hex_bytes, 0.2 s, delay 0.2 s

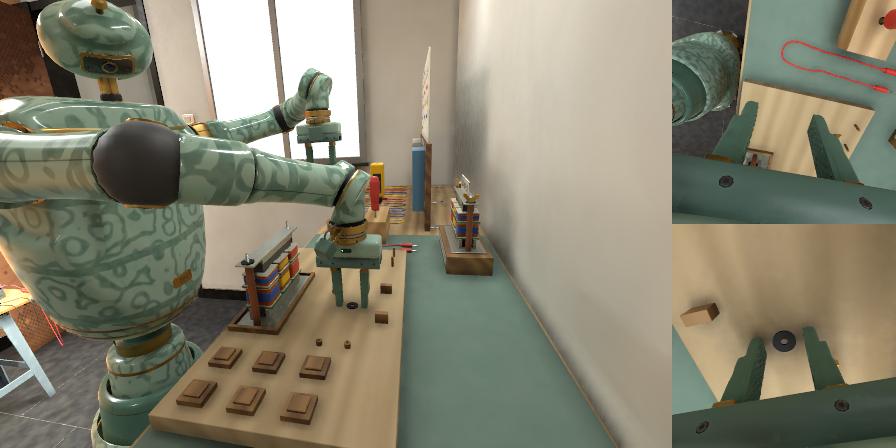R 9 307 530, 0 100 1, -97 0 22, 36. L -45 110 885, 0 100 -1, 98 -1 -22, 48. Base. Camera 348, -2 29 96, 100 7 0

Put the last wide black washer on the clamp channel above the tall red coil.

8027FD822800800800AC08008008008008008008FD800800800
